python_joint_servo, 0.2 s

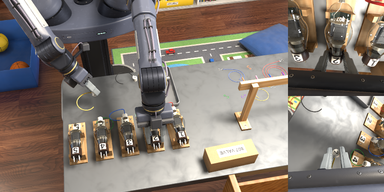R joints -11 48 2 96 14 26 54, 518 -4 867, 14 50 -85, 80 46 40, 17. L joints -5 75 -12 30 -9 61 4, 748 174 858, 26 0 -97, 0 100 0, 34. Torso joints 502. Camera 1323 52 1768, -64 10 -77, 17 99 -1
right.servo_j([-0.189, 0.843, 0.041, 1.675, 0.240, 0.461, 0.950])
right.gripper.move(0.017)
left.servo_j([-0.082, 1.306, -0.208, 0.521, -0.160, 1.070, 0.063])
left.gripper.move(0.034)
torso.move(0.502)

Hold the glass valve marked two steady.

right.servo_j([-0.308, 0.867, -0.014, 1.672, 0.180, 0.344, 0.951])
right.gripper.move(0.000)
left.servo_j([-0.082, 1.307, -0.208, 0.520, -0.159, 1.071, 0.063])
left.gripper.move(0.000)
